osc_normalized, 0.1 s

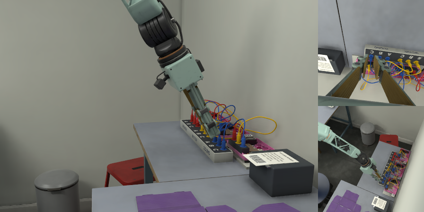R 889 267 102, 48 0 -88, 0 100 0, 20. Base. Camera 550 -659 385, 19 96 -21, 98 -19 0

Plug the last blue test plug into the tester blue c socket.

[-0.070, 0.003, 0.071, -0.011, 0.044, 0.000, 0.77, 0.000, 0.000, 0.000]
